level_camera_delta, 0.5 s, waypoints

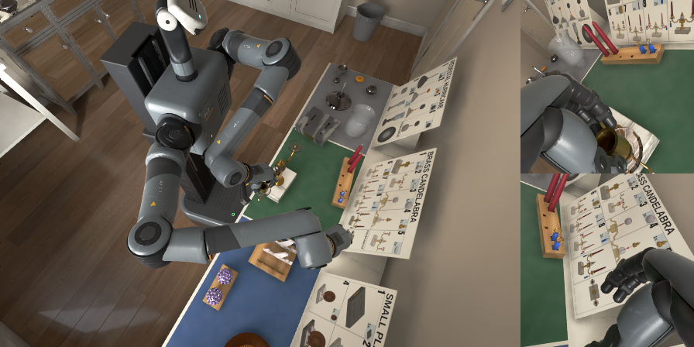R 204 774 159, 0 100 0, 89 1 45, 60, tips 16 8 124, 27 85 124, 6 85 125, -13 40 66. L 11 807 358, 2 100 0, -86 2 -51, 31, tips 17 -23 123, 26 -71 125, 6 -70 124, -13 -40 66. Base. Camera 996, 0 89 45, 100 0 0

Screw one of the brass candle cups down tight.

R499500500t500500500i500500500m500500500r500500500 L498499500500513500496t500501500i500506500m500505500r500500500 B500500500
